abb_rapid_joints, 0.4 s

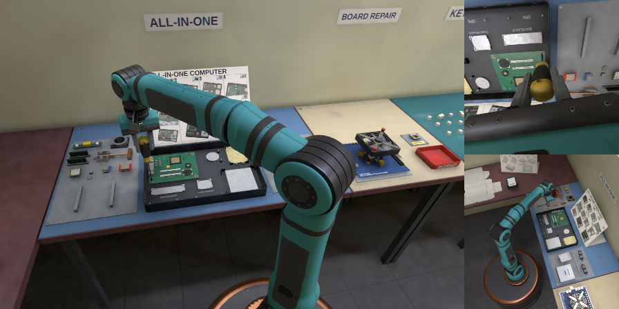R joints -47 -2 97 0 85 29, 458 420 178, -1 0 -100, -30 95 0, 31. Camera -293 213 786, 75 -8 -65, -7 -100 3
MoveAbsJ [-46.5,-1.8,97.3,0.1,84.6,29.2], vmax, fine, tool0;
g_MoveTo 30.8;

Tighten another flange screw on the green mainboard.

MoveAbsJ [-47.0,-0.9,96.6,0.2,84.3,90.9], vmax, fine, tool0;
g_MoveTo 21.4;
